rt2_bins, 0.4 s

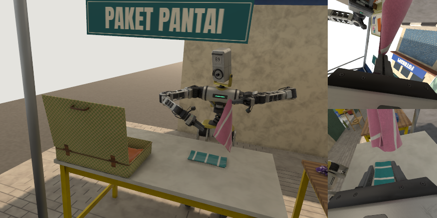R 482 -62 251, -8 86 -50, 100 9 0, 49. L 478 115 461, 57 -81 -9, 82 58 0, 3. Base. Camera 1986 142 808, -91 -30 -28, -33 94 6

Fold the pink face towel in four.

0 128 128 128 128 128 128 142 133 129 129 128 128 150 251 128 128 128
